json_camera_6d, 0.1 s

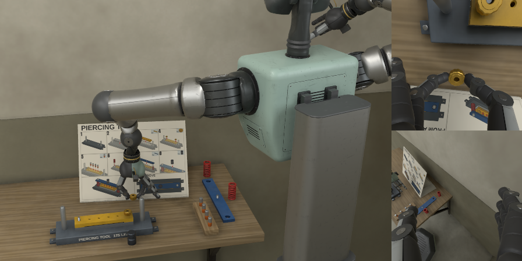R 420 -350 1964, -64 37 68, 51 -46 72, 126, tips 0 -75 145, 23 74 147, 0 74 147, -23 74 147. L -231 237 2001, -2 91 41, -98 6 -17, 21, tips 0 20 144, 23 -89 140, 0 -19 146, -23 -86 142. Base. Camera 1106, 1 -91 -41
{"right": {"position": [0.420, -0.350, 1.964], "rotation": [-0.581, -0.806, -0.109, 0.509, -0.464, 0.725], "gripper": 0.126, "thumb": [0.000, -0.075, 0.145], "index": [0.023, 0.074, 0.147], "middle": [0.000, 0.074, 0.147], "ring": [-0.023, 0.074, 0.147]}, "left": {"position": [-0.231, 0.237, 2.001], "rotation": [0.179, 0.409, -0.895, -0.984, 0.057, -0.170], "gripper": 0.021, "thumb": [0.000, 0.020, 0.144], "index": [0.023, -0.089, 0.140], "middle": [0.000, -0.019, 0.146], "ring": [-0.023, -0.086, 0.142]}, "base": [0.000, 0.000, 0.000]}

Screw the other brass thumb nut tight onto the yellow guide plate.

{"right": {"position": [0.420, -0.350, 1.964], "rotation": [-0.581, -0.806, -0.110, 0.509, -0.465, 0.724], "gripper": 0.126, "thumb": [0.000, -0.075, 0.145], "index": [0.023, 0.074, 0.147], "middle": [0.000, 0.074, 0.147], "ring": [-0.023, 0.074, 0.147]}, "left": {"position": [-0.256, 0.218, 1.969], "rotation": [0.496, 0.366, -0.787, -0.868, 0.190, -0.459], "gripper": 0.007, "thumb": [0.000, 0.005, 0.139], "index": [0.023, -0.089, 0.140], "middle": [0.000, 0.005, 0.136], "ring": [-0.023, -0.089, 0.140]}, "base": [0.000, 0.000, 0.000]}
